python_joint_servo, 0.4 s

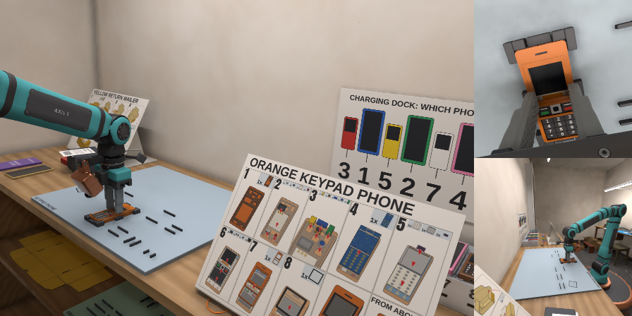R joints -12 -13 125 0 68 -165, 487 92 40, 0 0 -100, -5 -100 0, 34. Base. Camera -113 -776 496, 77 57 -28, 61 -79 5
arm.servo_j([-0.214, -0.230, 2.187, -0.003, 1.181, -2.874])
arm.gripper.move(0.034)
base.move(0.000, 0.000, 0.000)

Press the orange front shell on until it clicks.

arm.servo_j([-0.214, -0.227, 2.195, -0.003, 1.169, -2.873])
